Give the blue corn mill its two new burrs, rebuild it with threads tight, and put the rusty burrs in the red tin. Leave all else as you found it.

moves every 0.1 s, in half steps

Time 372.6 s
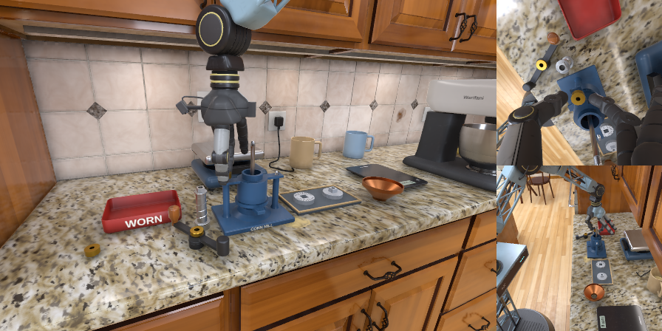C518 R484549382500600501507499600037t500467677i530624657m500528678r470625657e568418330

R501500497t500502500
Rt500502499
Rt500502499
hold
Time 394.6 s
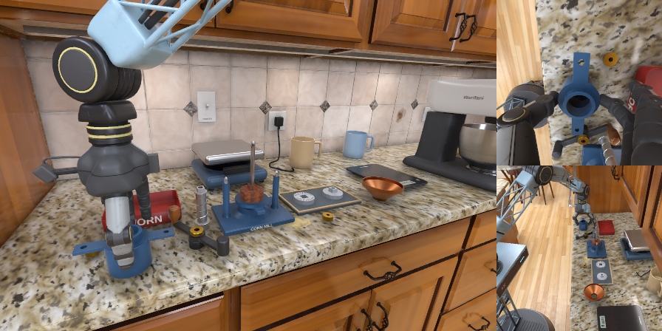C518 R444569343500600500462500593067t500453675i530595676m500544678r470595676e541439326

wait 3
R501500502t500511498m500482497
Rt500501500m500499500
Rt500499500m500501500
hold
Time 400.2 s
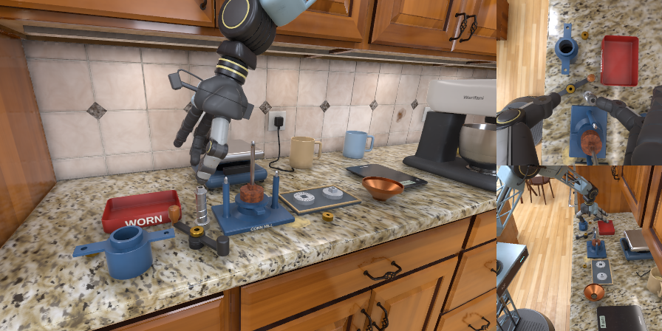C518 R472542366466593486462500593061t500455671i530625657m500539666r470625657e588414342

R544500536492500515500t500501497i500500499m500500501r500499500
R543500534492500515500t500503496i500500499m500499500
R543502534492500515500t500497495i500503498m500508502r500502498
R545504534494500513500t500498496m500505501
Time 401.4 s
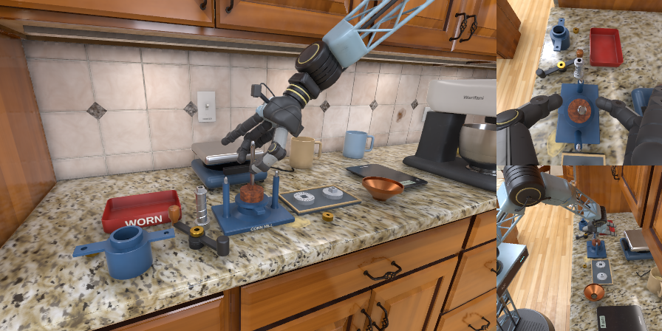C518 R497547386442578475462501593056t500459665i530625657m500539667r470625657e622423367

R514522510497500505500
R508520506
R506518504499500503500
R503512501
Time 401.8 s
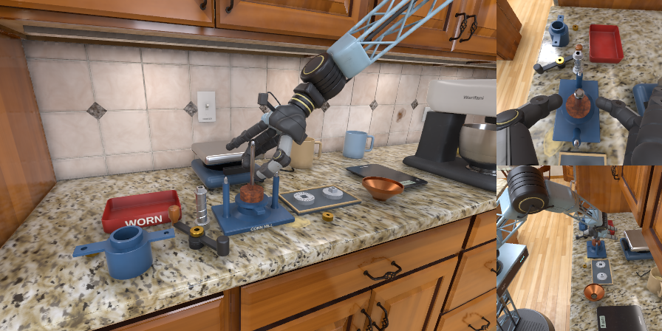C518 R499551388440576474462501592056t500459665i530625657m500539667r470625657e625427371

R502508499
hold
hold
hold
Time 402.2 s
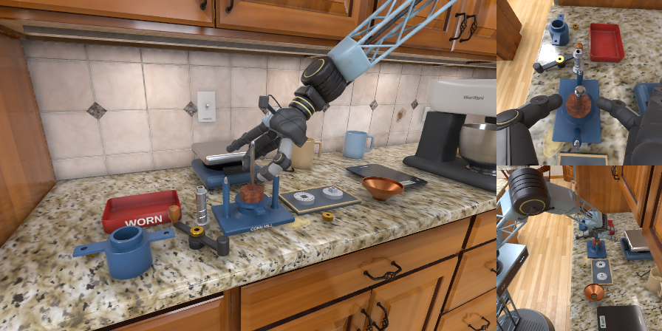C518 R499552388440576474462501592056t500459665i530625657m500539667r470625657e626428372

R498514501
R496530499501498502500
R496540499
R498538501
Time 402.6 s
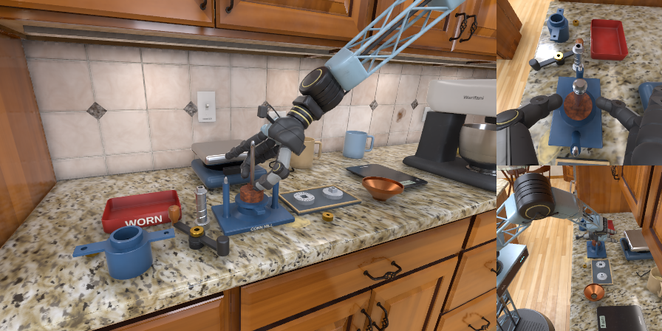C518 R499558388440575474461501592056t500459665i530625657m500539667r470625657e625432376

R500530500
R500520500
R500510500
hold
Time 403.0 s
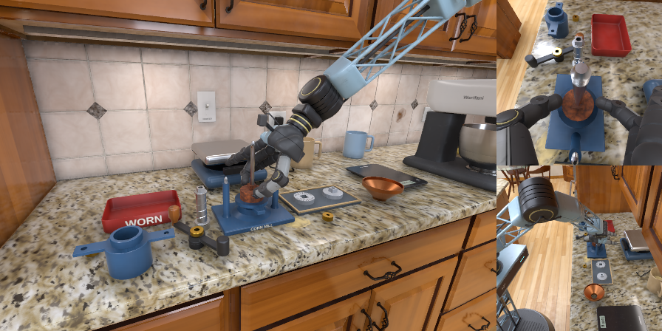C518 R498562388439575474461501592056t500459665i530625657m500539667r470625657e624435378

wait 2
Rt500504494m500497495
Rt500505493m500495493
hold
Rm500496497
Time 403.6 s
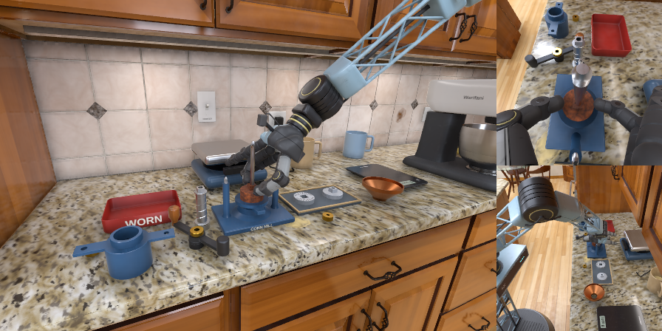C518 R498562388439575474461501592047t500464659i530625657m500534661r470625657e624435378

Rm500497499
Rt500500502m500499500
Rt500506503i500498502m500487495r500496503
Rt500515499i500495505m500475488r500493506
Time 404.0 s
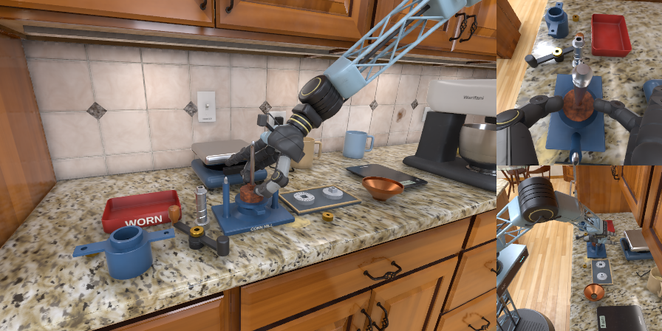C518 R498562388439575474461501592048t500462659i530624657m500533660r470624657e624435378

Rt500522494i500491508m500467482r500493506
Ri500491507m500469483r500492506
Rt500522488i500492506m500469484r500492506
Rt500521488i500492506m500469485r500492506
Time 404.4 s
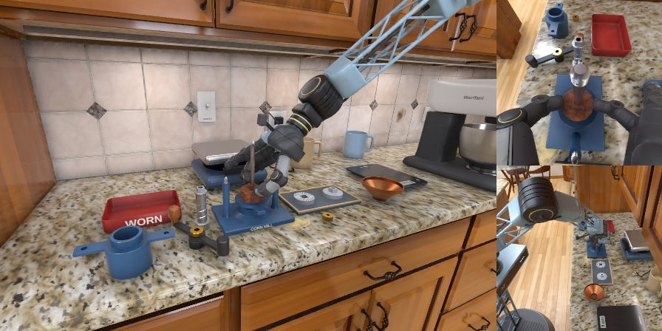C518 R498561388440575474461501592046t500463662i530614665m500532660r470615665e624435378

Rt500521489i500492505m500470486r500492505
Ri500492505r500492505
Rt500520490i500495503r500492505
R500498500i500494503m500470486r500492505
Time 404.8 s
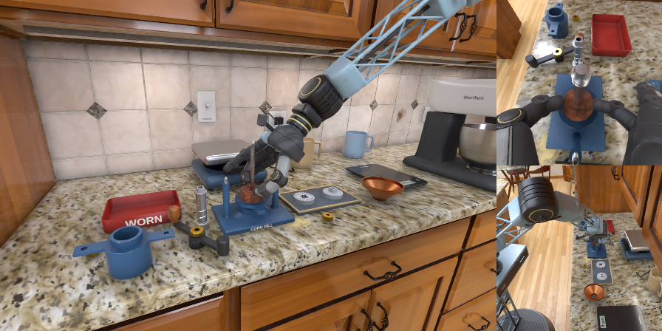C518 R498562388440575474461501592046t500463661i530606671m500533661r470605671e624435378

R500496500m500471486r500492504
R500490500
R500486500t500519490i500495502m500472487r500496502
R502480499i500495502r500497501
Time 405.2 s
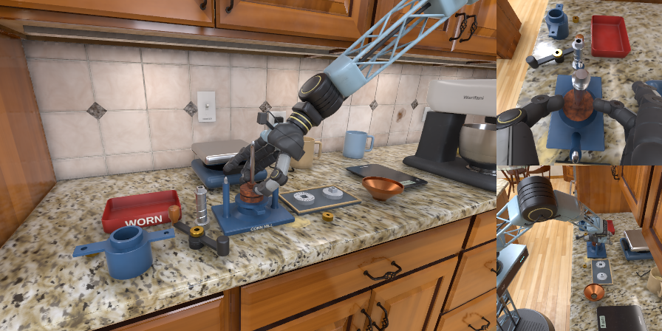C518 R498560388440575474461501592046t500463661i530600674m500533661r470597675e624434377

R502474499i500495502r500497501
R502460499
R500446500i500498501
R500428500e512462466
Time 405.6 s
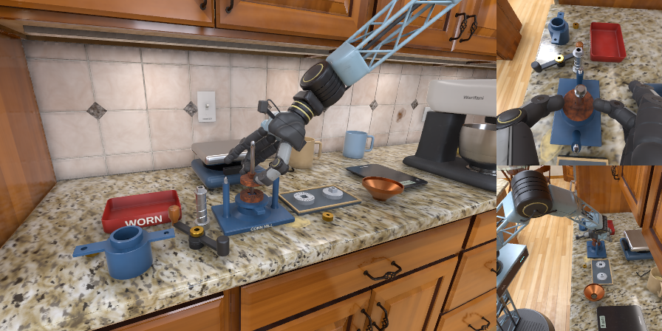C518 R499553388439575474461501592046t500463661i530595676m500533661r470594676e626429373

R500412500
R502406499
R502410499t500518490m500473488
R499422498
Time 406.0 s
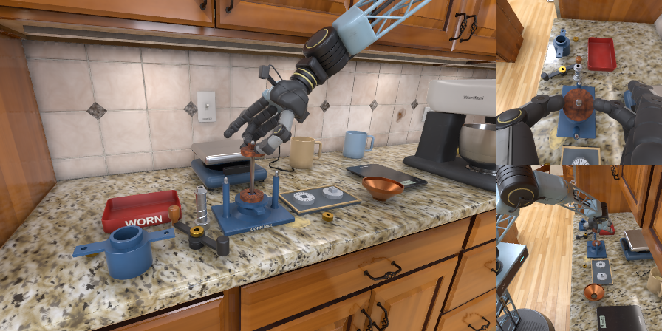C518 R499534388440575474461500592046t500463661i530595676m500533661r470594676e628419363

R497438499t500522488m500467483
R492458494m500466482
R479476488t500523488m500465482
R463494477
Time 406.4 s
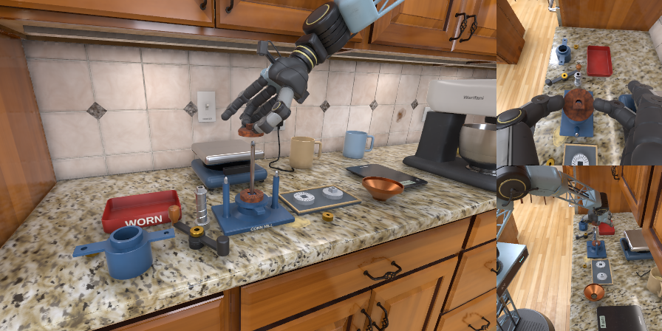C518 R497525387440575474461501592046t500464661i530595676m500533661r470594676e627415358

R447510467
R433524463
R422534463
R415540465
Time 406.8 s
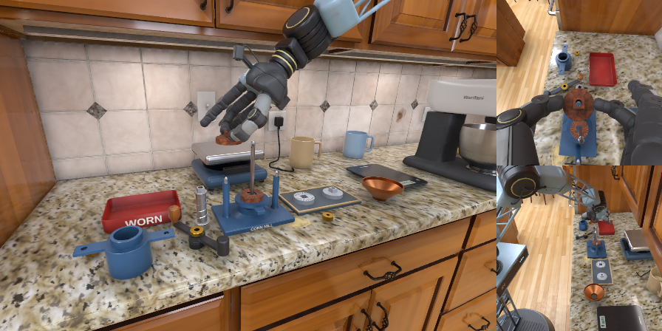C518 R483529379440575474461501592046t500464661i530595676m500533662r470594676e617418361

R410544471503500495500
R411544479505502490500e404528502
R413540487509502482500e402530497
R418538494512500479500e399532494
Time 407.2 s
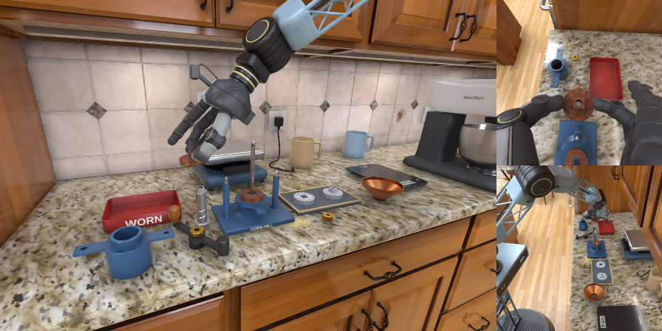C518 R465539375446580475461502592046t500464661i530595676m500533662r470594676e598425363

R420538499513500475500e393536489
R420540501514500472500e393546489
R422538507514500472500e396558492
R425534510515500474500e398564492
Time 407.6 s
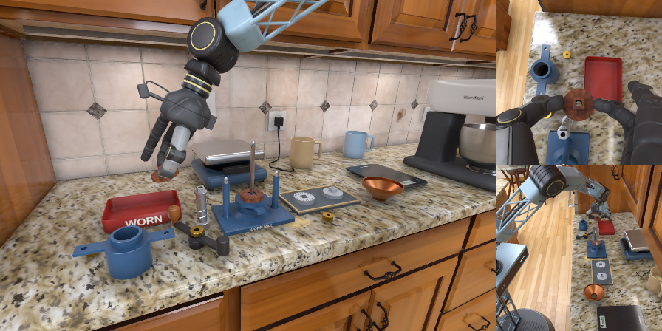C518 R448548375462591482460502592046t500464661i530595676m500533662r470594676e576435362

R427534516515500474500e393568481
R425536516515500474500e386572468
R426536518515500474500e384582461
R429532520513500477500
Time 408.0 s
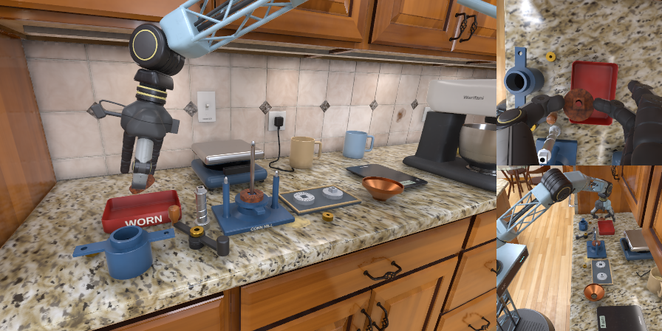C518 R433556379480598490460501592046t500464661i530595676m500533662r470594676e553451357

R437530519511500482500
R451524516509500489500
R468516511506500494500
R485504507505500496500
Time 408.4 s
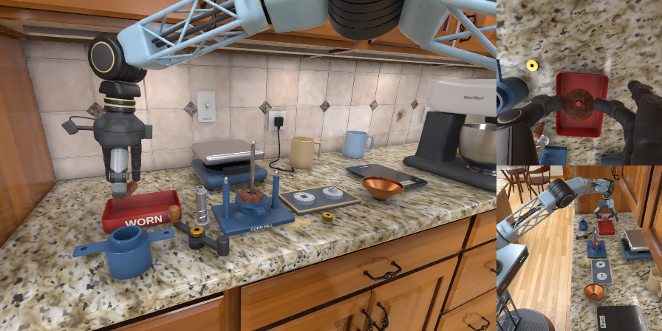C518 R422561382490599495460501592046t500464661i530595676m500533662r470594676e537468351

hold
hold
Rt500523487m500466483
hold
